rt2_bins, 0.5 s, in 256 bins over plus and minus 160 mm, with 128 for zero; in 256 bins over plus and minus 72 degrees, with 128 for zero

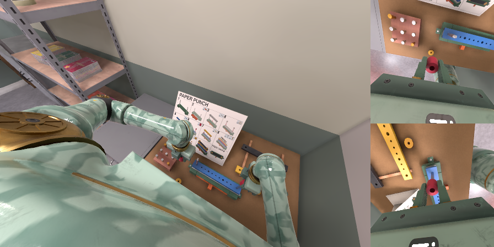R 332 -116 186, 0 0 -100, -100 -2 0, 25. L 266 177 243, 1 -1 -100, 0 -100 1, 27. Base. Camera 77 40 789, 53 33 -78, 53 -85 0

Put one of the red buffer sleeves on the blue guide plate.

0 128 128 96 128 128 127 210 128 128 128 128 128 128 212 128 128 128
